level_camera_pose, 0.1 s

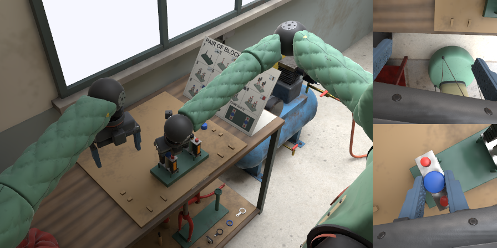R -76 912 880, -22 89 40, 88 0 48, 27. L -199 726 691, -1 100 2, 84 0 54, 110. Camera 1050, -1 66 75, 100 1 0
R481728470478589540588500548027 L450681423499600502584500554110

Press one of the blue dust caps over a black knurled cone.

R481727470478589540588500548000
